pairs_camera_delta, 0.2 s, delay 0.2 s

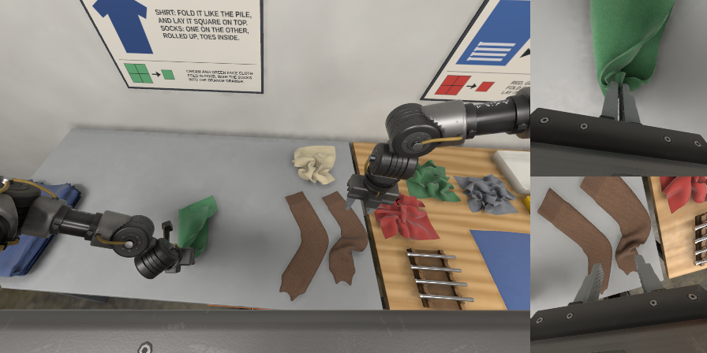R 271 89 646, 0 59 81, 98 17 -12, 50. L -263 261 744, 1 30 95, 100 2 -1, 5. Base. Head 0 54. Camera 1617, 0 -58 -81

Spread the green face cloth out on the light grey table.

R: position x=-3 y=-2 z=+2 rotation rx=+0.0 ry=-0.4 rz=-0.5 | L: position x=+18 y=-11 z=+8 rotation rx=-0.3 ry=+1.7 rz=+2.4 grip=-5 | base forward=+0 left=+0 turn_left=+3.2 | head pan=+0.1 tilt=+0.0
